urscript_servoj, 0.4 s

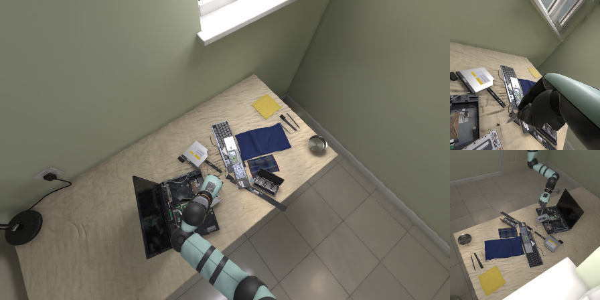R joints -19 3 89 79 -46 -2, 413 -79 968, 7 -11 -99, 52 -84 14, 0, tips 16 39 124, 21 53 126, 5 53 125, -12 43 55, -28 40 51. Torso joints 597. Base. Camera 246 -34 1777, 30 -22 -93, -59 -81 0
servoj([-0.3347, 0.0498, 1.5490, 1.3754, -0.7951, -0.0383])
rq_move(255)
set_thumb([0.016, 0.039, 0.124])
set_index([0.021, 0.053, 0.126])
set_middle([0.005, 0.053, 0.125])
set_ring([-0.012, 0.043, 0.055])
set_little([-0.028, 0.040, 0.051])
set_torso([0.597])
set_base([0.000, 0.000, 0.0000])

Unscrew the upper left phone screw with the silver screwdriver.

servoj([-0.3561, 0.0545, 1.5245, 1.3763, -0.7918, -0.0097])
set_thumb([0.018, 0.052, 0.120])
set_index([0.020, 0.043, 0.122])
set_middle([0.005, 0.048, 0.123])
set_base([0.000, -0.001, 0.0000])
